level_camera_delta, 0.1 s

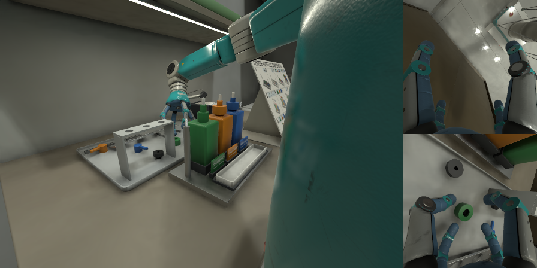R -73 168 498, 5 78 -62, -86 -28 -42, 59, tips 0 -36 123, 36 0 123, 0 36 124, -36 0 123. L -444 -57 -292, 0 100 0, 51 0 86, 126, tips 0 73 123, 73 0 123, 0 -73 123, -73 0 123. Base. Head -60 20. Camera 221, 0 35 94, 100 0 0

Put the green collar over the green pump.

R498500497510468512501t500500500i500500500m500500500r499500500 L500500500 B500500500
